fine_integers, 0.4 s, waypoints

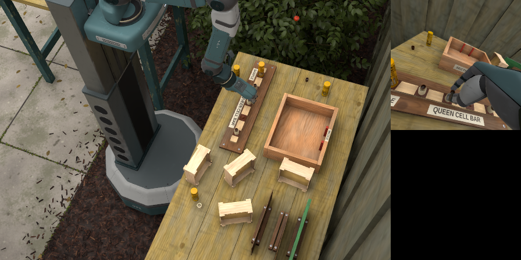R 476 61 68, 7 26 -96, 97 -25 0, 2, tips 15 34 124, 16 58 126, 6 44 72. Camera 800 -906 1662, -25 42 -87, 92 39 -8
47629,6131,6767,-23461,-18078,-3166,151,1509,3440,12439,1627,5823,12574,649,4357,7193

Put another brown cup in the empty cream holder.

47571,6274,6248,-23358,-18114,-3212,0,1609,3840,12339,1657,5576,12545,645,4351,7175
